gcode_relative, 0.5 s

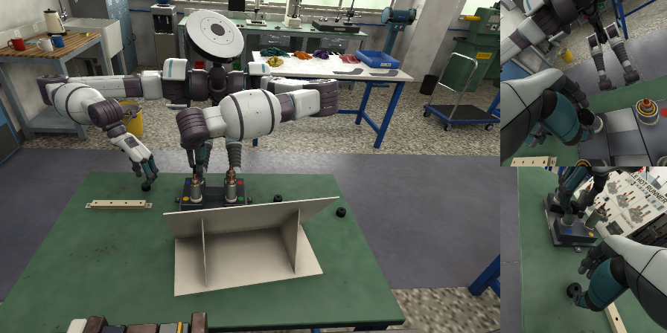R 587 -260 64, 0 0 -100, 64 77 0, 39, tips 21 29 153, 34 88 155, 9 88 154. L 606 -64 121, 1 2 -100, 95 30 1, 39, tips 22 -28 153, 34 -88 155, 9 -88 154. Base. Camera 1422 32 717, -81 9 -58, 7 100 6

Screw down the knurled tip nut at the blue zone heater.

T1 G91 G1 X0.0 Y0.0 Z0.0 A0.0 B0.0 C0.0 S39.0
T2 G91 G1 X-1.0 Y1.5 Z0.0 A-0.1 B-0.1 C54.4 S39.1
